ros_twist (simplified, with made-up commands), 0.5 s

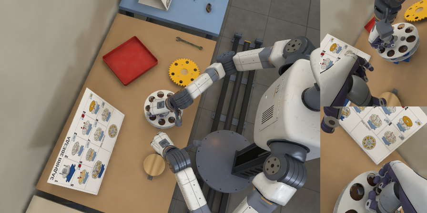R 534 47 107, 0 0 -100, 96 29 0, 9, tips 17 30 107, 18 65 108, 6 43 74, -10 40 66, -21 39 59. L 459 196 197, 0 0 -100, -76 65 0, 48, tips 15 -4 124, 15 -90 126, 6 -44 74, -10 -40 66, -21 -39 60. Base. Camera 446 436 1321, 7 -34 -94, -95 -30 4

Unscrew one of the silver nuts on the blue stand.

right_twist: {linear: {x: 0.009, y: -0.051, z: 0.001}, angular: {x: 0.00, y: 0.00, z: 0.00}}
right_gripper: {position: 0.009}
right_thumb: {thumb_x: 0.000, thumb_y: 0.000, thumb_z: 0.000}
right_index: {index_x: 0.000, index_y: 0.000, index_z: 0.000}
right_middle: {middle_x: 0.000, middle_y: 0.000, middle_z: 0.000}
right_ring: {ring_x: 0.000, ring_y: 0.000, ring_z: 0.000}
right_little: {little_x: 0.000, little_y: 0.000, little_z: 0.000}
left_twist: {linear: {x: 0.000, y: 0.000, z: 0.000}, angular: {x: 0.00, y: 0.00, z: 0.00}}
left_gripper: {position: 0.049}
left_thumb: {thumb_x: 0.000, thumb_y: 0.000, thumb_z: 0.000}
left_index: {index_x: 0.000, index_y: 0.000, index_z: 0.000}
left_middle: {middle_x: 0.000, middle_y: 0.000, middle_z: 0.000}
left_ring: {ring_x: 0.000, ring_y: 0.000, ring_z: 0.000}
left_little: {little_x: 0.000, little_y: 0.000, little_z: 0.000}
cmd_vel: {linear: {x: 0.000, y: 0.001}, angular: {z: 0.002}}
